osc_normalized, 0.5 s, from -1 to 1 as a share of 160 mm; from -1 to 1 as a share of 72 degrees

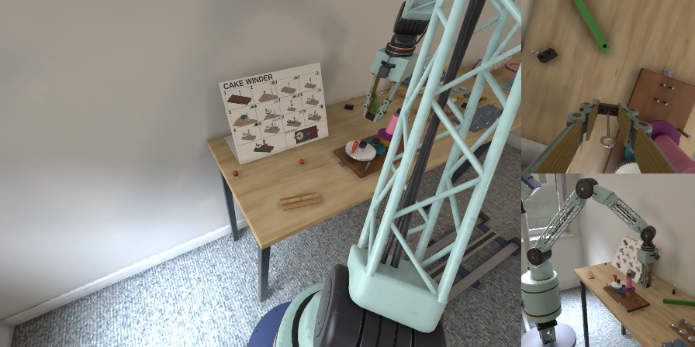R 573 -630 94, 0 -1 -100, -98 -18 0, 38. Base. Camera 51 174 608, 61 -31 -73, -46 -89 0

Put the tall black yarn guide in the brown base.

[-0.558, -0.205, 0.127, 0.001, 0.003, -0.116, 0.69, 0.000, 0.000, 0.000]
